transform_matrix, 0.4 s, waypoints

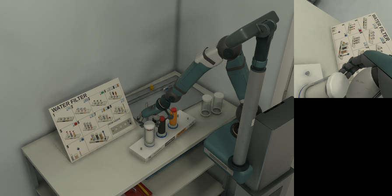R 419 289 163, 11 -10 -99, 65 76 0, 60, tips 15 9 124, 24 84 126, 7 84 125. Base. Camera -696 1084 1378, 65 -46 -61, -58 -81 -1
matrix: -0.748 0.655 0.112 0.419 0.648 0.756 -0.096 0.289 -0.148 0.001 -0.989 0.163; gripper: 0.060; thumb: 0.015 0.009 0.124; index: 0.024 0.084 0.126; middle: 0.007 0.084 0.125
base: 0.000 0.000 0.000

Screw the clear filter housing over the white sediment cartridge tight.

matrix: -0.749 0.654 0.108 0.419 0.647 0.757 -0.093 0.289 -0.143 0.001 -0.990 0.163; gripper: 0.036; thumb: 0.016 0.034 0.121; index: 0.023 0.069 0.124; middle: 0.006 0.068 0.123
